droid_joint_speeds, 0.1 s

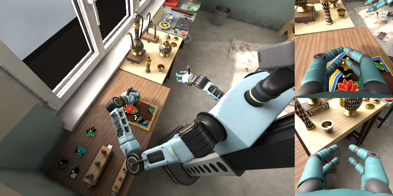R joints -19 6 -23 128 -31 -65 127, 451 -168 69, 77 -15 -62, -20 -98 -1, 23, tips 19 -20 131, 19 20 131, -19 20 131, -19 -20 131. L joints 12 43 -15 93 94 -69 23, 496 196 81, 24 -78 -58, -96 -30 1, 0, tips 19 5 131, 19 -8 130, -19 -11 132, -19 13 132. Torso joints 613. Base. Camera 99 456 869, 37 -34 -87, -60 -80 6

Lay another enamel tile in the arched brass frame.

[0.00, 0.00, 0.00, 0.00, 0.00, 0.00, 0.00, 0.79, 0.000, 0.000, 0.000, 0.000, 0.000, 0.000, 0.000, 0.000, 0.000, 0.000, 0.000, 0.000, 0.29, -0.08, -0.20, -0.35, 0.16, -0.58, -0.58, 1.00, 0.000, 0.000, 0.000, 0.000, 0.000, 0.000, 0.000, 0.000, 0.000, 0.000, 0.000, 0.000, 0.000, 0.000, 0.000, 0.00]
